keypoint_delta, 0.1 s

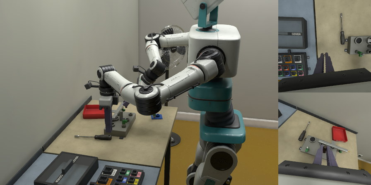R -69 676 1550, -60 78 17, 7 -17 98, 15. L -134 686 1289, 0 100 0, 10 0 99, 7. Base. Camera 1588, 0 37 93, 100 0 0

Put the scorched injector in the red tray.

R482463506511502529501500497 L500500500500500494501500507
